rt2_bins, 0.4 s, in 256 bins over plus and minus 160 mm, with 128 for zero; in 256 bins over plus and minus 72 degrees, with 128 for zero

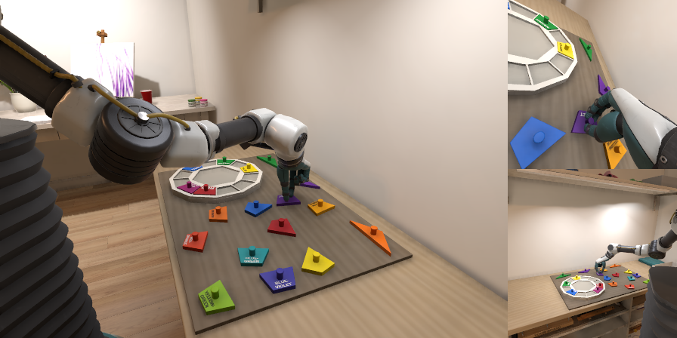R 456 -561 32, 0 1 -100, 100 10 0, 8, tips 15 35 125, 24 56 126, 6 59 126, -9 40 66, -21 39 59. Base. Camera -221 -748 407, 85 35 -39, 37 -93 -3

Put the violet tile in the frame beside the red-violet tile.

0 128 127 135 128 128 128 255 129 129 127 128 128 128 128 127 127 128 128 128 128 128 128 128 128 128
